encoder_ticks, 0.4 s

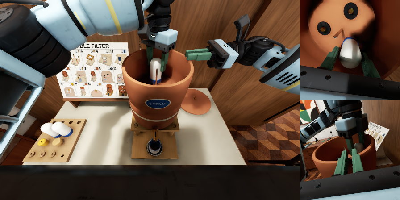R joints 109 57 -81 97 -10 52 -81, 511 -136 387, -2 100 -5, 100 2 0, 12. L joints 128 1 -83 64 101 -103 -158, 531 -25 337, -1 0 -100, 67 74 -1, 55. Torso joints 431. Base. Head 0 51. Camera 176 0 556, 63 0 -78, 0 -100 0
3286,2699,1128,3154,1935,2642,1123,12,3509,2065,1103,2774,3194,873,253,55,431,0,0,2048,2049,2627

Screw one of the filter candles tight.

3286,2698,1123,3152,1929,2644,1125,12,3520,2068,1081,2774,3215,889,739,55,432,0,0,2048,2049,2627
